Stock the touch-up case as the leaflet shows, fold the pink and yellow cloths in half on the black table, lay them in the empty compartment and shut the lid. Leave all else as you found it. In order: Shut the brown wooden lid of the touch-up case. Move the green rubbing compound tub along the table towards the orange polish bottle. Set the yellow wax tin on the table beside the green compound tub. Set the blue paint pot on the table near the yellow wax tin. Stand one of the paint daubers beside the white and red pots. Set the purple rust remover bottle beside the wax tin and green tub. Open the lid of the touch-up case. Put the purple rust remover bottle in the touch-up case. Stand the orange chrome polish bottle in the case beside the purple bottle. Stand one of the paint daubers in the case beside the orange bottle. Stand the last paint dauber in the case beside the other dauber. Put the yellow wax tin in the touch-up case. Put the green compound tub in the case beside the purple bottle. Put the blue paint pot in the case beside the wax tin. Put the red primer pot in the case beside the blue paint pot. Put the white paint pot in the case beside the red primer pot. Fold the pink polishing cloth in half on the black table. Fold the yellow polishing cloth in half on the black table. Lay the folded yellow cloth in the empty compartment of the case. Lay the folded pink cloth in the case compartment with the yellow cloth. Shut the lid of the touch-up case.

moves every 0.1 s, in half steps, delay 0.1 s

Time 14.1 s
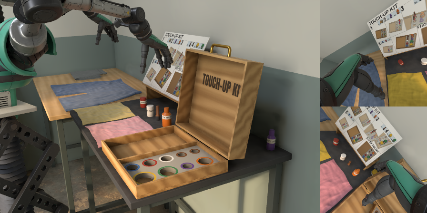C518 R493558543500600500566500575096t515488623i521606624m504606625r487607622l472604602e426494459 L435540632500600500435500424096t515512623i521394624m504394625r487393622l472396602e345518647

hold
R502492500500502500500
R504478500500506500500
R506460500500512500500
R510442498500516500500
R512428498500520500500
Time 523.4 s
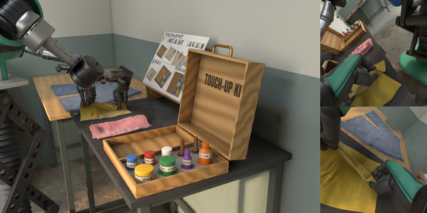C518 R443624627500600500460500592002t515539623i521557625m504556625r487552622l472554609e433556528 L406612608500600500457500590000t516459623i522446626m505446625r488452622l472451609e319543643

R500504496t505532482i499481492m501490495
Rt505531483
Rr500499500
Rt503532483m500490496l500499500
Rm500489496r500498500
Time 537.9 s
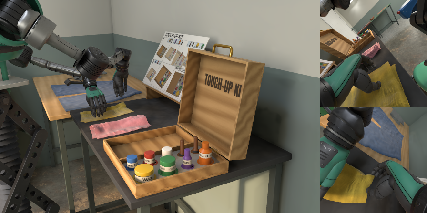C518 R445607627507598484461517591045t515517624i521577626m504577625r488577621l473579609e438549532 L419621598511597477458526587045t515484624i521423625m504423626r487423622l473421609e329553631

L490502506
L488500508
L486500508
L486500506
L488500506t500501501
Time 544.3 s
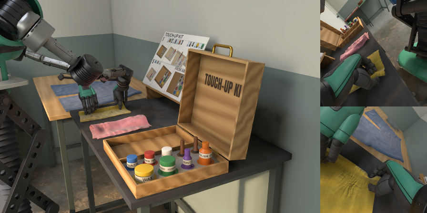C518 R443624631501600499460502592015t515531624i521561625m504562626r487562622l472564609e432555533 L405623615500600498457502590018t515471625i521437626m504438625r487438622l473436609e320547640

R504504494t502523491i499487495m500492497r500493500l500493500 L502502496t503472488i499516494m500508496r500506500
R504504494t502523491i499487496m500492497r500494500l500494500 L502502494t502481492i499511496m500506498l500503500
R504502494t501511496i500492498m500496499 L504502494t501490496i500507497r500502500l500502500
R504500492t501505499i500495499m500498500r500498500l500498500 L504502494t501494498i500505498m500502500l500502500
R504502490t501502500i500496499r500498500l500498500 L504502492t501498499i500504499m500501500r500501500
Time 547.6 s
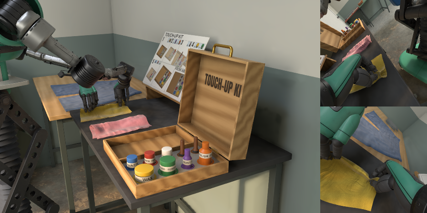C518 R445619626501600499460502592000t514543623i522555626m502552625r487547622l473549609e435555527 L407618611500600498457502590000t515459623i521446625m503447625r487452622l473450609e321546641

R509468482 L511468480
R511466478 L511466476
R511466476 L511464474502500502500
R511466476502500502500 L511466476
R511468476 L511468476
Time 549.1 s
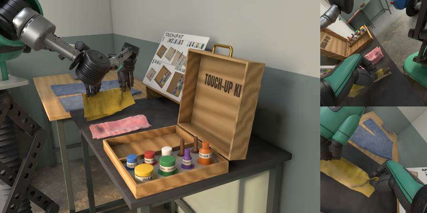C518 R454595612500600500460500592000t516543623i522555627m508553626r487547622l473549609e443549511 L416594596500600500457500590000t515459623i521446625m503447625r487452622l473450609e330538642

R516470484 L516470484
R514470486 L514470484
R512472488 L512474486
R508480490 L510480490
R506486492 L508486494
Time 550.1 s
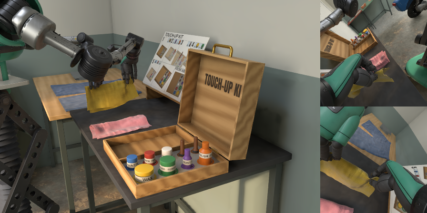C518 R459586607500600499460501592000t516543623i522555627m508553626r487547622l473549609e446545507 L421585591500600500457500590000t515459623i521446625m503447625r487452622l473450609e335535641

hold
hold
hold
hold
hold
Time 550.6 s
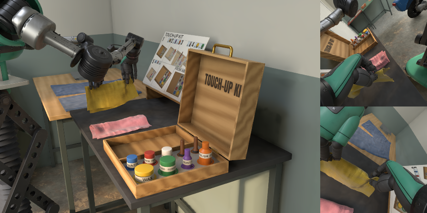C518 R459585607500600499460501592000t516543623i522555627m508553626r487547622l473549609e446545507 L421585591500600500457500590000t515459623i521446625m503447625r487452622l473450609e335535641

hold
B498496500
B496490500
B493482500
L502498492 B491476500
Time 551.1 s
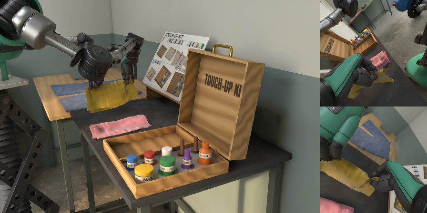C518 R459586606500600499460501592000t516543623i522555627m508553626r487547622l473549609e446545506 L422585590500600499457501590000t515459623i521446625m503447625r487452622l473450609e336535639

B488469500
B486464500
B484460500
B484457500
B483455500
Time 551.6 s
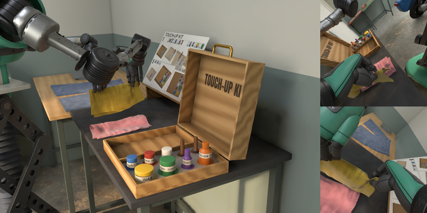C518 R468586590500600499460501592000t516543623i522555627m508553626r487547622l473549609e454545490 L430585574500600500457500590000t515459623i521446625m503447625r487452622l473450609e344535624

B482453500
B482453500
B482454500
B483457499
B484461499
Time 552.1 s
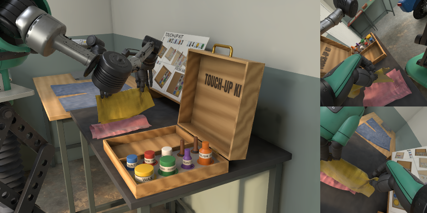C518 R480586567500600500460500592000t516543623i522555627m508553626r487547622l473549609e466545468 L442585551500600500457500590000t515459623i521446625m503447625r487452622l473450609e356535601

B487465500
R498500504500500500500 B489470500
B491476500
B493483500
B496490500
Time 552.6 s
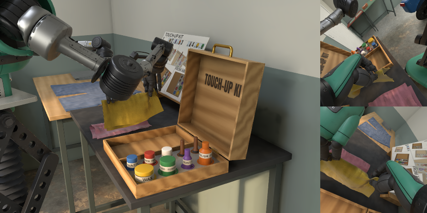C518 R488586550500600500460500592000t516543623i522555627m508553626r487547622l473549609e475545451 L450585534500600500457500590000t515459623i521446625m503447625r487452622l473450609e364535585

R496498504
hold
hold
hold
hold
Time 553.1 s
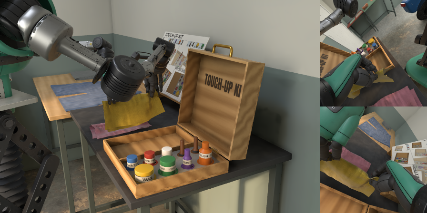C518 R489586549500600500460500592000t516543623i522555627m508553626r487547622l473549609e476545449 L451585532500600500457500590000t515459623i521446625m503447625r487452622l473450609e366535582

hold
hold
hold
hold
hold
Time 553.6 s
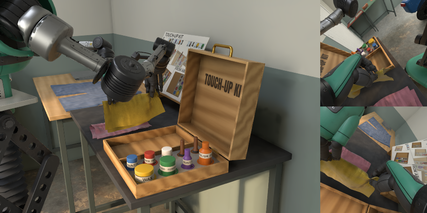C518 R489585548500600500460500592000t516543623i522555627m508553626r487547622l473549609e476545449 L451585532500600500457500590000t515459623i521446625m503447625r487452622l473450609e366535582

hold
hold
hold
hold
hold
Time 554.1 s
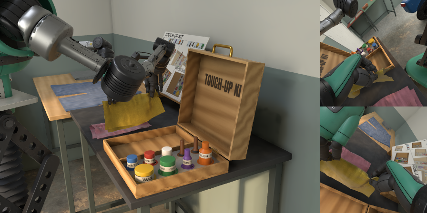C518 R489586548500600500460500592000t516543623i522555627m508553626r487547622l473549609e476545449 L451585532500600500457500590000t515459623i521446625m503447625r487452622l473450609e366535582

hold
hold
hold
hold
R502498494 L502496496
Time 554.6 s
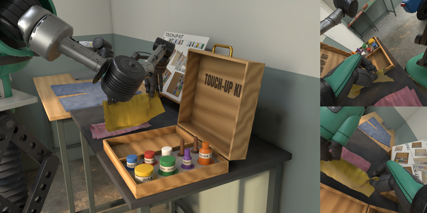C518 R489586548500600500460500592000t516543623i522555627m508553626r487547622l473549609e476545449 L451585532500600500457500590000t515459623i521446625m503447625r487452622l473450609e366535582

R504496488 L504494490
R509492480 L507490480
R511490474 L511488474
R513490468 L513486470
R513490466 L513484468
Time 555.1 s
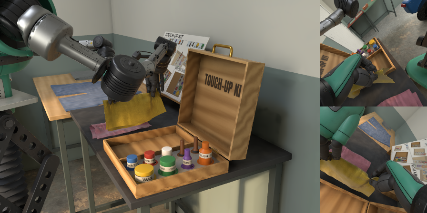C518 R491584545500600500460500592000t516543623i522555627m508553626r487547622l473549609e476544446 L453583529500600500457500590000t515459623i521446625m503447625r487452622l473450609e368534581

R515490466 L513486466
R515492466 L515488466
R515494464 L517492466
R515498464 L517494462
R517500462 L517498462
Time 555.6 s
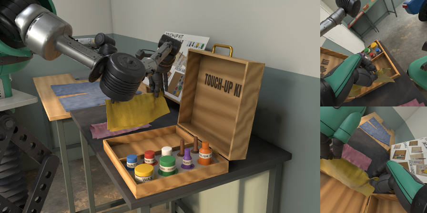C518 R494582536500600500460500592000t516543623i522555627m508553626r487547622l473549609e477541438 L457580520500600500457500590000t515459623i521446625m503447625r487452622l473450609e374533578

R517502462 L517500462
R517502462 L517502462
R517502464 L515502462
R517504464500498500500 L515502464
R517506464 L517504464
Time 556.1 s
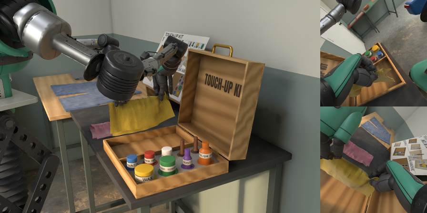C518 R499583526500600500461500592000t516543623i522555627m508553626r487547622l473549609e476539430 L461581510500600500457500590000t515459623i521446625m503447625r487452622l473450609e380533572

R517508466 L517508464e523492479
R515510468 L515510466e523484483
R515514470 L513514470500500498500e521488483
R513520470498500500500 L513518470
R513522472 L513522472498500498500
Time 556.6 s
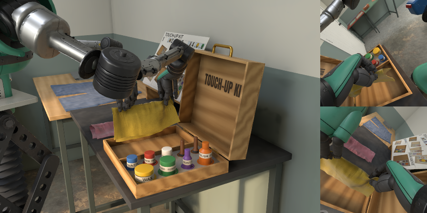C518 R503585518500600500460500592000t516543623i522555627m508553626r487547622l473549609e475536425 L465583502500600500457500590000t515459623i521446625m503447625r487452622l473450609e386531567

R513524472 L513524474
R513526472498500498500 L513524474
R513528472 L513522470498500498500
R513524472 L513518470
R513518472498500500500 L513514468
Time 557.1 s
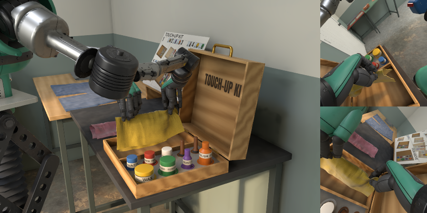C518 R507592510501600499460502592000t516543623i522555627m508553626r487547622l473549609e474535421 L469589495501600499457501590000t515459623i521446625m503447625r487452622l473450609e389533560

R515512470 L515508468498500500500
R515508470 L515506468
R513506472498500498500 L513502468498500498500
R513502474 L511502472
R509500480 L509502480
